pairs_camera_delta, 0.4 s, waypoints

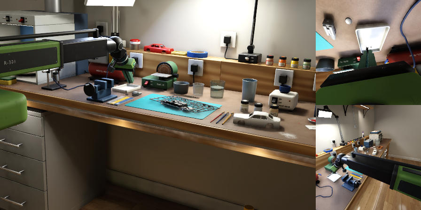R -137 -126 1959, 22 57 79, -93 -13 34, 5. Camera 470, 3 -96 -27

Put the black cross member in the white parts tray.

position x=-6 y=-3 z=+15 rotation rx=-0.3 ry=-0.3 rz=+0.3 grip=+2
